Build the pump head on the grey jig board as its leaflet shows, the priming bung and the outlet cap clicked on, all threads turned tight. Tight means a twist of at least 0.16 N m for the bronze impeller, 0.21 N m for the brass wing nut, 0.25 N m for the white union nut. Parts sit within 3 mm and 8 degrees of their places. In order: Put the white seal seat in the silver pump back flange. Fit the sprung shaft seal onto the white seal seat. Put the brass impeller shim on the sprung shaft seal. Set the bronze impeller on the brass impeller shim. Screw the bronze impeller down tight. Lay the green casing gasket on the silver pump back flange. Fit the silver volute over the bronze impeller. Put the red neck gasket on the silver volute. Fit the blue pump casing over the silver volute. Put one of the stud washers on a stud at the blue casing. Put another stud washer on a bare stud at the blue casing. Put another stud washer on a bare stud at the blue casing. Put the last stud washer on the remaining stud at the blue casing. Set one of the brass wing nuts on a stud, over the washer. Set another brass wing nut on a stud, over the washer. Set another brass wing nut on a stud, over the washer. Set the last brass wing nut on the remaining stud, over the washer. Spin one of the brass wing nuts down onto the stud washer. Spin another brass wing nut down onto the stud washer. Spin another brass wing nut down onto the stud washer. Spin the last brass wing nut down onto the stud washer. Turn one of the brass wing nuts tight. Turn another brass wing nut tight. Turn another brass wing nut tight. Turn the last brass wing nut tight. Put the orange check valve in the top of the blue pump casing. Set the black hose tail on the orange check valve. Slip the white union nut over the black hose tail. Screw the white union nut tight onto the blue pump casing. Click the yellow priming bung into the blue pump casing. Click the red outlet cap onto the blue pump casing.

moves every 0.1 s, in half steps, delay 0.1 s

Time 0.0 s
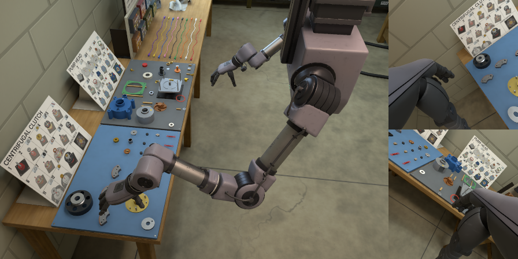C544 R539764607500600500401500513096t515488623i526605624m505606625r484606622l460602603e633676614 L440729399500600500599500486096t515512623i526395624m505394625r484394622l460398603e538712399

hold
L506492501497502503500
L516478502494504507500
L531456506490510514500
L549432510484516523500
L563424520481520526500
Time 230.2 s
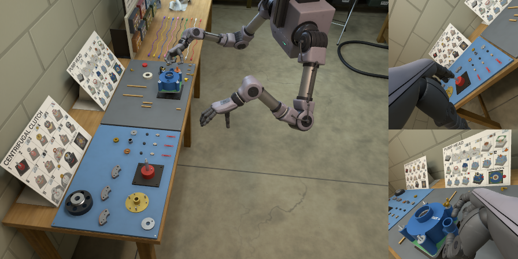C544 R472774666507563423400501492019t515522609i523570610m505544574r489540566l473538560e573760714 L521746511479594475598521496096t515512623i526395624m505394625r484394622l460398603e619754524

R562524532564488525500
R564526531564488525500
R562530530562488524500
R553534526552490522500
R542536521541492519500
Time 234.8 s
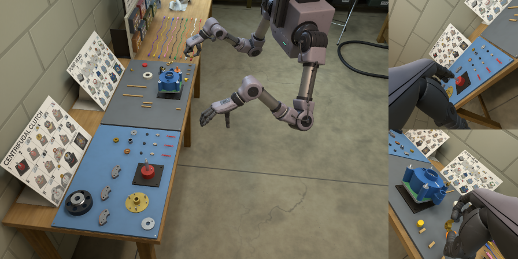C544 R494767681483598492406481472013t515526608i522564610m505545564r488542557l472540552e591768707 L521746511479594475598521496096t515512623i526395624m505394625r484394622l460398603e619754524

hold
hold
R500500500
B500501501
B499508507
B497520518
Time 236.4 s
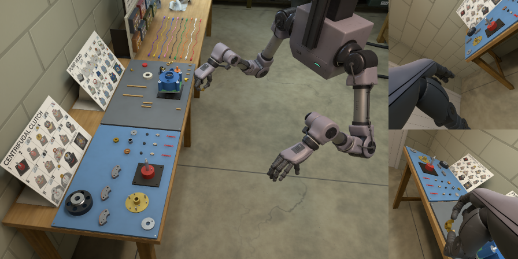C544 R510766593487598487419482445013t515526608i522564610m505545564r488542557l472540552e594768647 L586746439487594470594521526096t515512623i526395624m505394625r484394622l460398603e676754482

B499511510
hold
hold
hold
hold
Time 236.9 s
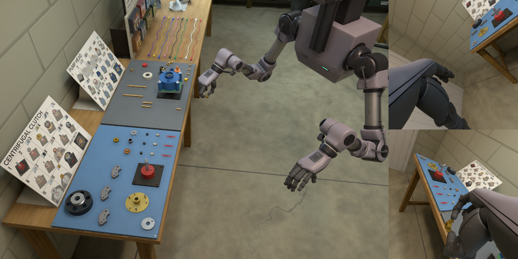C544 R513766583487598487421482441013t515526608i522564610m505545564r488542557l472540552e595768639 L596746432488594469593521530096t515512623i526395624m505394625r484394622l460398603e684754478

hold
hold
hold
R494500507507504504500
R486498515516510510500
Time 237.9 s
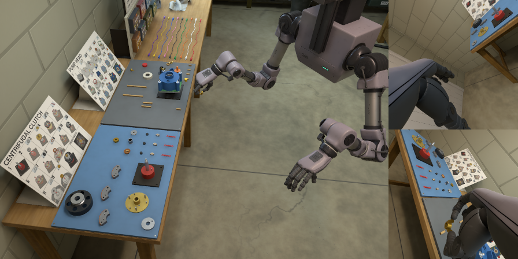C544 R505766592471594518414482452013t515526608i522564610m505545564r488542557l472540552e599770622 L596746432488594469593521530096t515512623i526395624m505394625r484394622l460398603e684754478

R453500548556532525500
R453502548557532521500
R451502547557532521500
R449502547557530519500t501503499
R448504549558532515500
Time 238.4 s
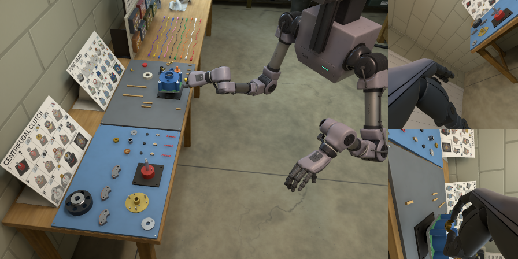C544 R492765607467564569406484471013t515526608i522564610m505545564r488542557l472540552e596769613 L596746432488594469593521530096t515512623i526395624m505394625r484394622l460398603e684754478

R448504551559532513500
R448506551557530511500
R453508548552528507500m500500501
R460510541544524505500r500500501
R472514530532516502500l500500501
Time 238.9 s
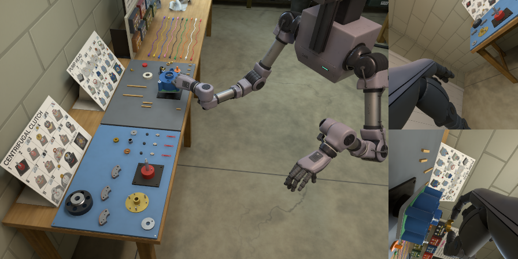C544 R479765622488516598402484490013t516526608i522564610m505545565r488542557l472540552e580763614 L596746432488594469593521530096t515512623i526395624m505394625r484394622l460398603e684754478

R485512517516508500500
R494510507
R500504502
R500500500500500500500
hold
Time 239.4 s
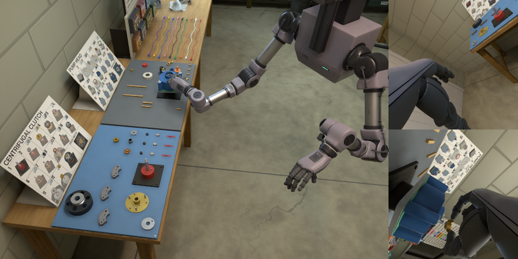C544 R475767626496500600401484496013t516526609i522564610m505545565r488542558l472540553e573759614 L596746432488594469593521530096t515512623i526395624m505394625r484394622l460398603e684754478

hold
hold
hold
R500502502
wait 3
R500500500496500507500
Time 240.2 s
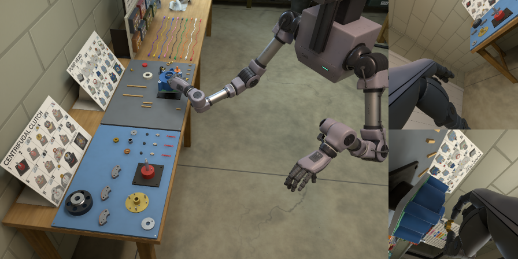C544 R475767626496500600401484496013t516526609i522564610m505545565r488542558l472540553e573759614 L596746432488594469593521530096t515512623i526395624m505394625r484394622l460398603e684754478

R500502500490500522500
R500506500489500526500
R500510500494500515500
R500510500
R500510500
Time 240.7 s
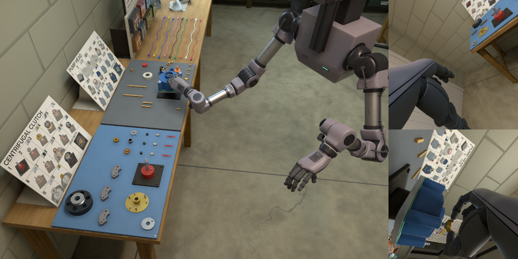C544 R475769626495506600405470497013t516526609i522564610m505545565r488542558l472540553e572759613 L596746432488594469593521530096t515512623i526395624m505394625r484394622l460398603e684754478

R500510500
R500510500
R500506500
R500500500
hold
hold
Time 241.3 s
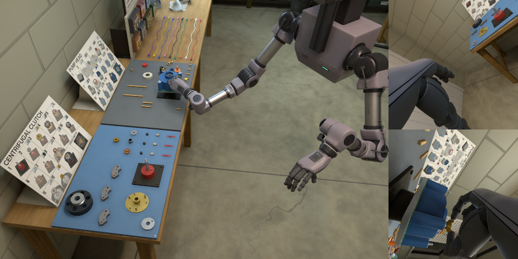C544 R475770626495506600405470497013t515526609i522564610m505545565r488542558l472540553e572758613 L596746432488594469593521530096t515512623i526395624m505394625r484394622l460398603e684754478

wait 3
R500498502t501503499i500496499r500500499l500500499
Rt500501500i500499500r500500499l500500499
R500498502500500502500t500499500i500501500r500500501l500500501
Rr500500501l500500501
R500500502t500499500i500502500
Rt500498500i500502500
Rt500496500i501504500
Rt500497500m500500501
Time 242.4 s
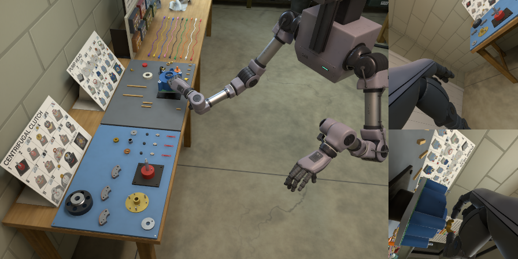C544 R475770626495506600405469497017t515523609i523566610m505545565r488542559l472540553e572758613 L596746432488594469593521530096t515512623i526395624m505394625r484394622l460398603e684754478

Rt500499500i500503500m500499505r500499504l500499503
Rt500502500m500499506r500499505l500499504
Rm500500505r500499505l500499504
Rm500500504r500499504l500499503
R500498500
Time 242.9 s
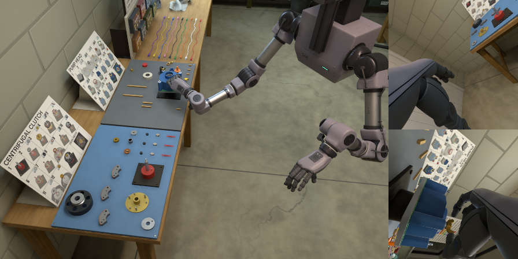C544 R475770626495506600405469497019t515523609i523570610m505544572r489541564l473538558e572758613 L596746432488594469593521530096t515512623i526395624m505394625r484394622l460398603e684754478

R500488500
R500474500m500500501l500500501
R500450500
R500426500
R500406500
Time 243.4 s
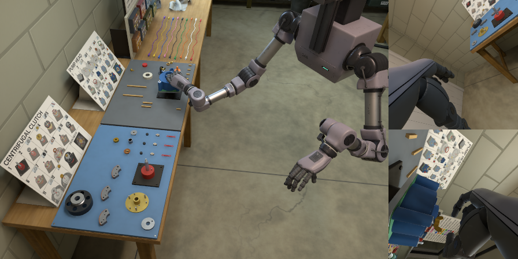C544 R475759626495506600405469497018t515523609i523570610m505544574r489540566l473538560e572759615 L596746432488594469593521530096t515512623i526395624m505394625r484394622l460398603e684754478

R500406500
R500426500
R500452500
R502478500
hold
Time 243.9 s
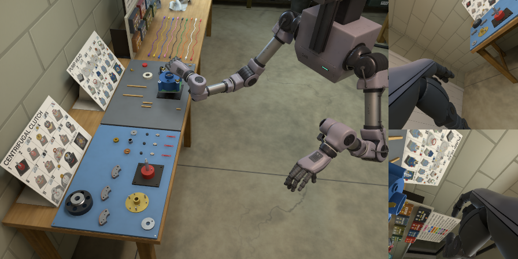C544 R475742627495506600405469497018t515523609i523570610m505544574r489540566l473538560e571758615 L596746432488594469593521530096t515512623i526395624m505394625r484394622l460398603e684754478

hold
hold
B500499501
B498493505
B495483513
B491471521
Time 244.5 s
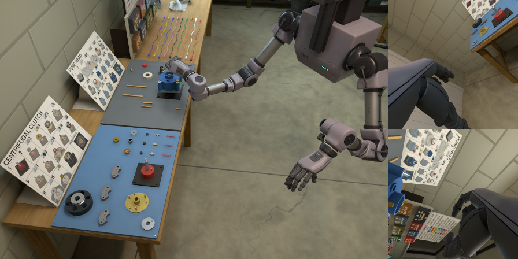C544 R475742626495506600405469497018t515523609i523570610m505544574r489540566l473538560e570758616 L597746432489594469593521530096t515512623i526395624m505394625r484394622l460398603e684754479

B489460528
B487451535
R498498501 B486445540
B484441543
B484439545
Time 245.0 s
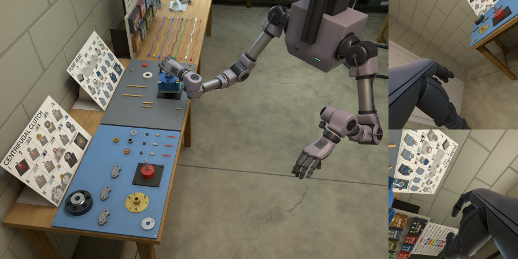C544 R462742628482506598406469484018t515523609i523570610m505544574r489540566l473538560e556758631 L608746451493594468588521542096t515512623i526395624m505394625r484394622l460398603e690754513

B484438546
B485442542
B486446539
B488454534
B490464527
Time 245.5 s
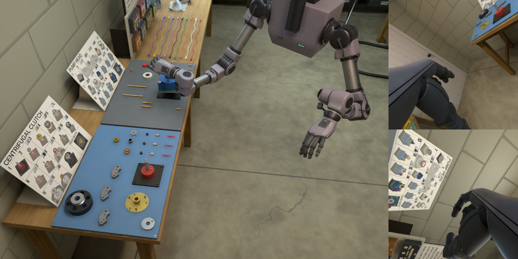C544 R447742627467506594410469471018t515523609i523570610m505544574r489540566l473538560e542758643 L618746474497594467581521555096t515512623i526395624m505394625r484394622l460398603e690754543

B493473520
B496485511
hold
hold
hold
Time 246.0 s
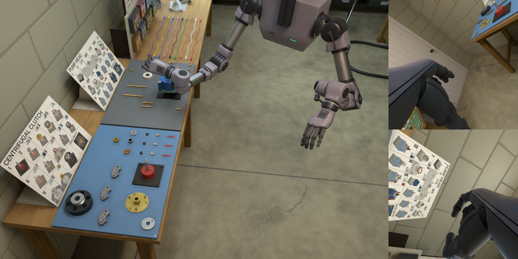C544 R441742626461506592412469465018t515523609i523570610m505544574r489540566l473538560e534758648 L621746485500594467577521560096t515512623i526395624m505394625r484394622l460398603e688754558

hold
hold
hold
R493506511493506496500t500499500
R483514525484512492500
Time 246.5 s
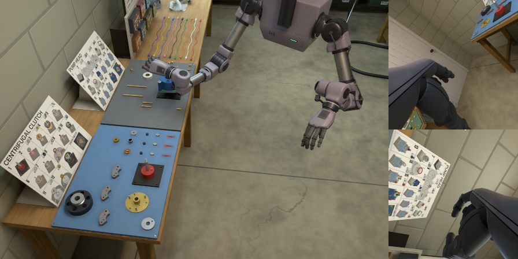C544 R441742626461506592412469465018t515523609i523570610m505544574r489540566l473538560e535758648 L622746484500594467577521560096t515512623i526395624m505394625r484394622l460398603e688754558

R471524542470520488500
R460532558459526483500
R454538567453530484500
R450540574448534487500
R451542578445534490500
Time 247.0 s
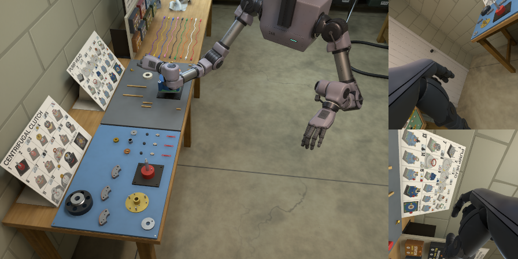C544 R434751639482537591404474492019t515523609i523570610m505544574r489540566l473538560e525752648 L621746484500594467577521560096t515512623i526395624m505394625r484394622l460398603e688754558

R451542578444534494500
R453544579442534500500
R453542577443534504500
R455544579444534508500
R454544581445534513500
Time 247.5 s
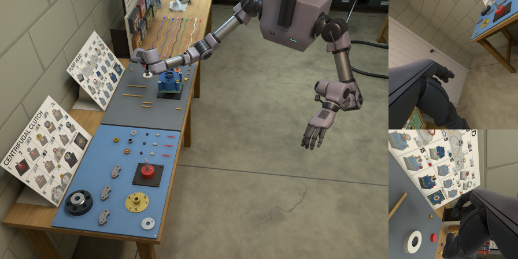C544 R420766661512582556409486539019t515522609i523570610m505544574r489540566l473538560e508740662 L621746484499594467577521560096t515512623i526395624m505394625r484394622l460398603e688754558

R457544580448532518500
R458548582449532522500
R461548579452532525500
R461550581453534529500
R461548579457532532500
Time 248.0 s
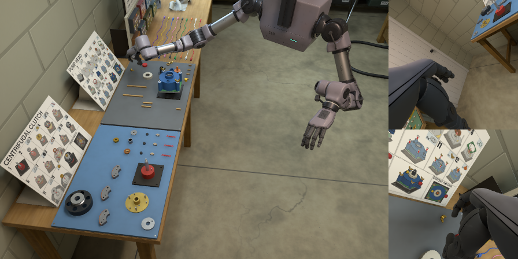C544 R409780681505599509428497570019t515522609i523570610m505544574r489540566l473538560e505735682 L621746484499594467577521560096t515512623i526395624m505394625r484394622l460398603e688754558

R465544572461530531500
R474534553471522526500
R485522533483514518500
R494512517493508511500
hold
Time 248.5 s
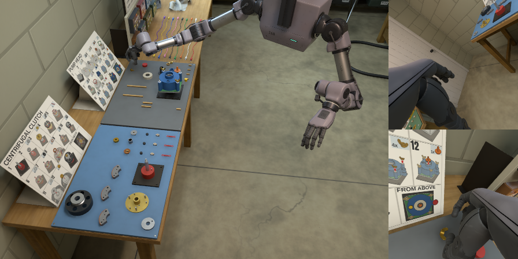C544 R401788695482597484445504583019t515522609i523570610m505544574r489540566l473538560e506734691 L621746484500594467577521560096t515512623i526395624m505394625r484394622l460398603e688754558

hold
hold
hold
hold
R500500498
hold
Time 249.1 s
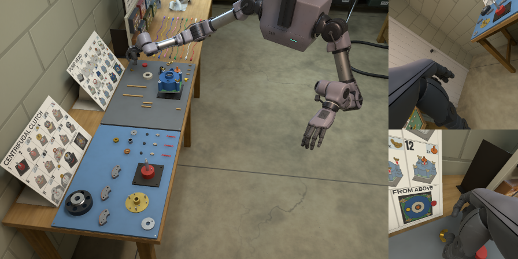C544 R401789695481597484445503584019t515522609i523570610m505544574r489540566l473538560e506734691 L621746484500594467577521560096t515512623i526395624m505394625r484394622l460398603e688754558

R500502498
hold
R500500500
hold
R500508500
R500524500
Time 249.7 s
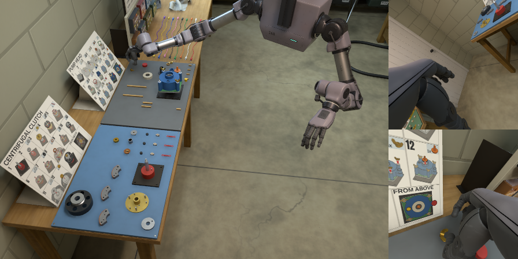C544 R401789695481597484445503584019t515522609i523570610m505544574r489540566l473538560e506734691 L621746484500594467577521560096t515512623i526395624m505394625r484394622l460398603e688754558

R500542500
R500554502500500502500
R500550500
R500532498
R500516498502500500500
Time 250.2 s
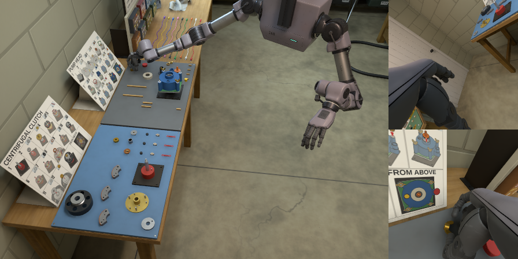C544 R401801695480597483445504583019t515522609i523570610m505544574r489540566l473538560e505735683 L622746484500594467577521560096t515512623i526395624m505394625r484394622l460398603e688754558

hold
R500502500
hold
hold
Rt500504500i500496500
Rt500505500i499495500
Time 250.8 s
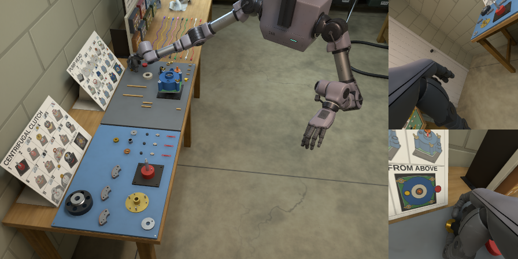C544 R401802695480597484445503584019t515522609i523570610m505544574r489540566l473538560e504734680 L621746484500594467577521560096t515512623i526395624m505394625r484394622l460398603e688754558

hold
Rt500499500i500499500
Rt501500499i500498499m500500499r500500499l500500499
Rt501502498i500496498m500500497r500500497l500500497
hold
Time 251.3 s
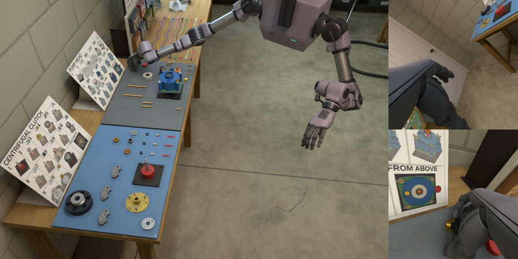C544 R401802695480597484445503584015t515525609i523566610m505544574r489540566l473538559e504734680 L621746484500594467577521560096t515512623i526395624m505394625r484394622l460398603e688754558

R500500500t500504499i500496499m500500497r500500497l500500498
Rm500500497r500500497l500500498
Rm500500497l500500498
Ri500495498m500500497r500500497l500500498
R500498500m500500497r500501498l500501498
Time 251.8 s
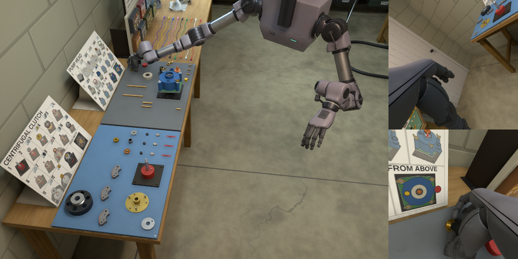C544 R401802695480597484445503584013t515526608i523565610m505544569r489540561l473538555e504734680 L621746484500594467577521560096t515512623i526395624m505394625r484394622l460398603e688754558

R500494500
R504482493503498497500m500501497r500501499l500501498
R511468482506494491500
R525456461517488482500r500501499l500501499
R541452438528480470500
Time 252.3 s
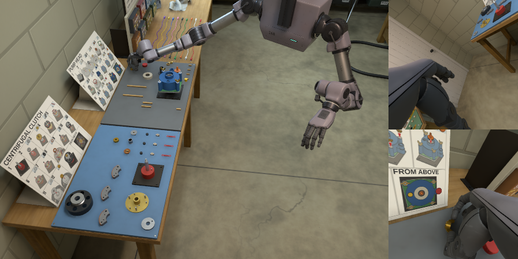C544 R402798693483598486444502582014t515526608i522564610m505545564r488541558l473539552e506736684 L621746484500594467577521560096t515512623i526395624m505394625r484394622l460398603e688754558

R550452418536476464500
R557454405543474461500
R560456402547472462500
R562458402549472463500
R563458400552472466500
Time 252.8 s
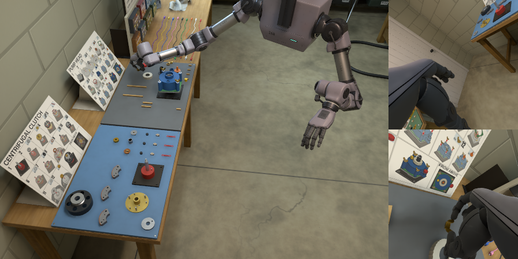C544 R417785673513597520426496568013t515526608i522564609m505545564r488542558l472540552e507739671 L621746484500594467577521560096t515512623i526395624m505394625r484394622l460398603e688754558

R565458401553472470500
R567460401556472473500t501505499
R566462403557472478500
R567462401559472480500
R570462402560472484500
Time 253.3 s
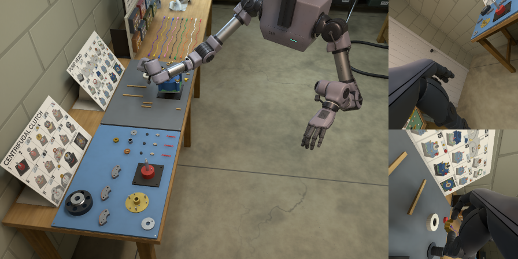C544 R434773649523569568410489542013t515526609i522564609m505545564r488542558l472540552e516742646 L621746484500594467577521560096t515512623i526395624m505394625r484394622l460398603e688754558

R564472411556474490500
R554486427548480492500
R538498450534486494500
R520508472519492497500
R509512490
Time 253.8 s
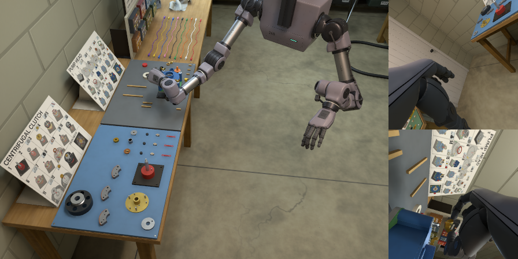C544 R449765629510529595402484516013t515526609i522564609m505545564r488542558l472540552e527745632 L622746484500594467577521560096t515512623i526395624m505394625r484394622l460398603e688754558

R500506498502498500500
hold
hold
hold
R500500500499500506500
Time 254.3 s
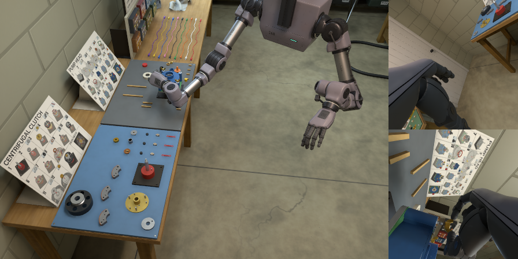C544 R450767627509526596402484513013t515526609i522564609m505545564r488542558l472540552e528745631 L622746484500594467577521560096t515512623i526395624m505394625r484394622l460398603e688754558

R501502502493500519500
R501506502493500521500
R502508500497500512500
R500510500
R500512500
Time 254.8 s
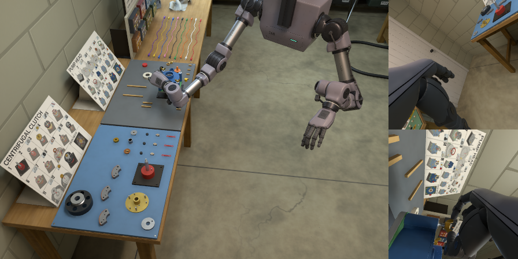C544 R450768628505530595405473514013t515526609i522564609m505545564r488542558l472540552e529746632 L622746484500594467577521560096t515512623i526395624m505394625r484394622l460398603e688754558

R500510500
R500508500
R500508500
R500498500
hold
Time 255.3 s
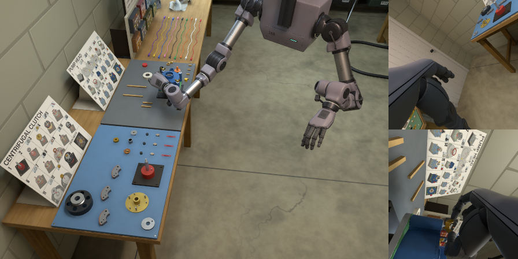C544 R450770628505530595405473514013t514526609i522564609m505545564r488542558l472540552e529746632 L621746484500594467577521560096t515512623i526395624m505394625r484394622l460398603e688754558

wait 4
Rt501503499i500497499
Rt500501500i500499500
R500500500t500499500i500501500
hold
Rt500498500i500502500
Rt500497500i500505500m500499504r500499503l500499503
Rt500498500m500499507r500499505l500498505
Rm500499507r500499506l500498505
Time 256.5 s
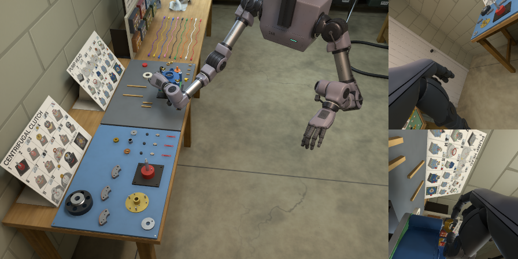C544 R450770628505530595405473514016t515524609i523567609m505545565r488542558l472540553e529746632 L621746484500594467577521560096t515512623i526395624m505394625r484394622l460398603e688754558

Rm500500505r500499505l500499504
Rm500500503
R500494500m500500502
R500482500r500500501l500500501
R500464500m500500501
